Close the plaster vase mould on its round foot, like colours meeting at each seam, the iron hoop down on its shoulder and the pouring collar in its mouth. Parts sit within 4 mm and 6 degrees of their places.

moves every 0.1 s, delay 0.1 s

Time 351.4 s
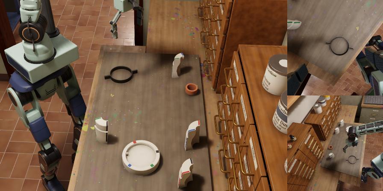C544 R480723584501600500429500430138e396627579

hold
B501498503
B504495511
B509489523
B513484535
B517479545
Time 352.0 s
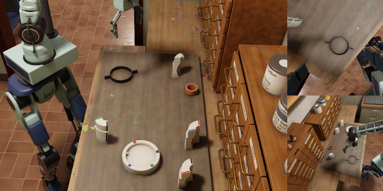C544 R479723586500600500433500425138e396627575

B521475554
B524471561
B526469567
B528468572
B529466576
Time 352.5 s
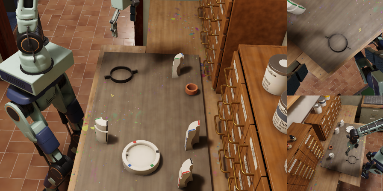C544 R475723591501600500453500412138e396627561

B530466576
B530466575
B529467573
B526470567
B523472561
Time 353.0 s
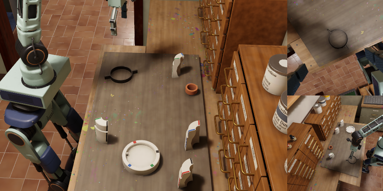C544 R469723595501600500478500402138e402627545

B520475554
B517479545
B513484534
B509489524
B504495512
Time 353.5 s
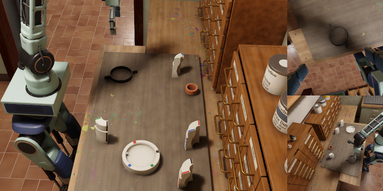C544 R465723596501600500494500400138e406627536

hold
hold
hold
hold
R508503489500499500460
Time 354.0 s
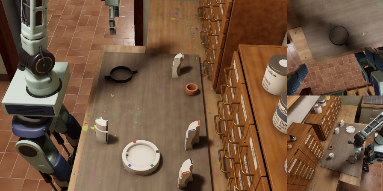C544 R465723597500600500494500400138e406627536

R517507476500498500460
R525510464500497500460
R530512459500494500460
R531513457500491500460
R532513457500489500471
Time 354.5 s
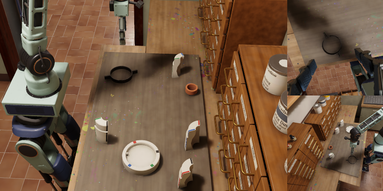C544 R476728581500600500502500400093e408627534

R532512456500488500500
R532513456500488500500
R531513456499488499500
R531513456499487499500
R532512457500487499500
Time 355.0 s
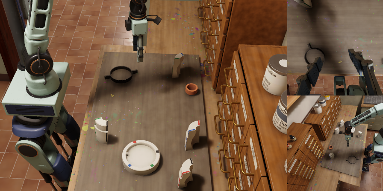C544 R495735554500600501527501404071e419629532

R532513457500488500500
R532513456499488500500
R531513456499488499500
R531512457500488499500
R531512457500488499500
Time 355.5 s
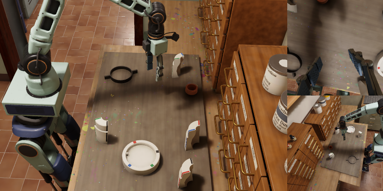C544 R512742531499600501548501412071e434635528

R532513456499488499500
R532513456499488499500
R532513457500488499500
R532513457500488499500
R531513457500489499500
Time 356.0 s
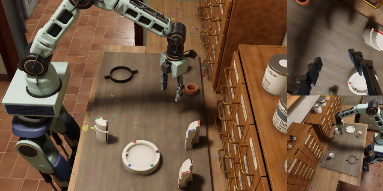C544 R528749509499600501565501424071e447643521

R532513456499489499500
R532513456499491499500
R531513459500493499500
R525511466500496499500
R519508474
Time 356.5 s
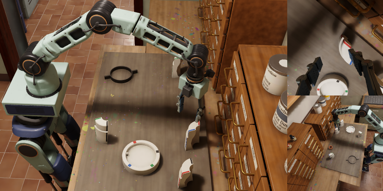C544 R546756485499600501577501437071e465663507

R510503487
hold
R500499500
hold
R500502500500500500486
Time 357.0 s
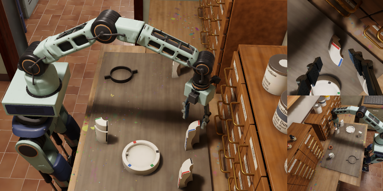C544 R548757481500600500577500437071e466666505

R500512499500499500500
R501523498
R500524498
R500519499
R500510500
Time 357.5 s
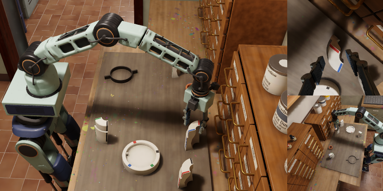C544 R548766480500600500578501437057e468670504

hold
hold
R500500500500500500460
R500500500500500500460
R500500500500500500460
